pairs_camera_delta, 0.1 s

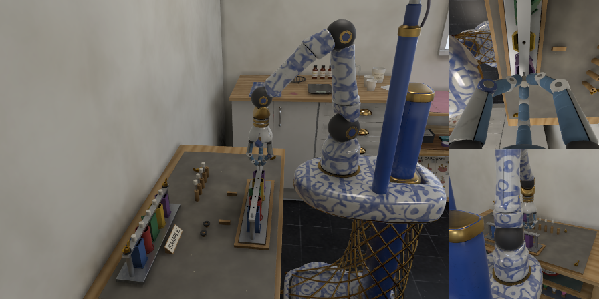R 134 44 1343, 2 89 45, -77 -27 58, 9, tips 0 -12 146, 12 6 146, -11 6 146. Base. Camera 1681, -4 -89 -45

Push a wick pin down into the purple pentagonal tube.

position x=+0 y=+14 z=+7 rotation rx=+0.0 ry=-0.1 rz=+0.2 grip=-9 thumb thumb_x=+0 thumb_y=+12 thumb_z=-6 index index_x=-15 index_y=-8 index_z=-9 middle middle_x=+15 middle_y=-8 middle_z=-9
